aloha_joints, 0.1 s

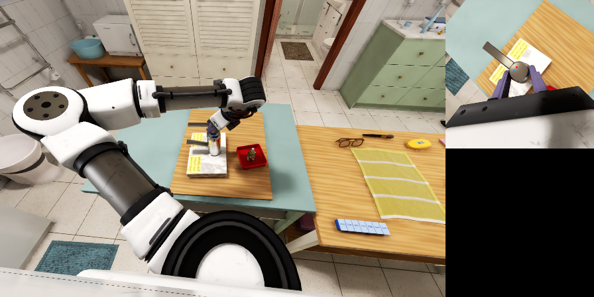R joints -63 107 86 131 -77 -101 58, 666 75 202, 32 46 -83, 82 -57 0, 39. Torso joints 639. Camera 244 7 623, 61 6 -79, 9 -100 0
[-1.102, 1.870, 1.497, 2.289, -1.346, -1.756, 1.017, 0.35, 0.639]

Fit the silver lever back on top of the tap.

[-1.096, 1.863, 1.513, 2.290, -1.335, -1.756, 1.003, 0.00, 0.639]
